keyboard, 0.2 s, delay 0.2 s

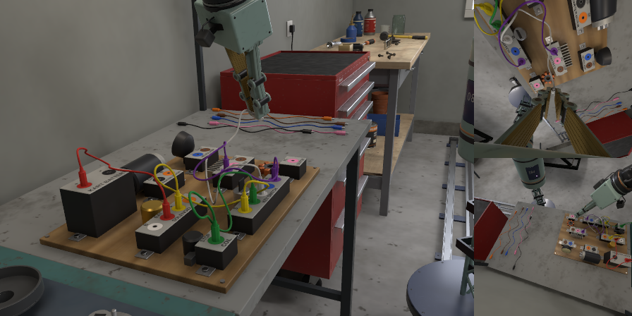R 33 220 919, 21 91 37, -58 -19 79, 11. Base. Camera 397, -2 34 94, 100 5 0

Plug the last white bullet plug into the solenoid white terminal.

> a27 r12 s44 k2 e7 j8 x11
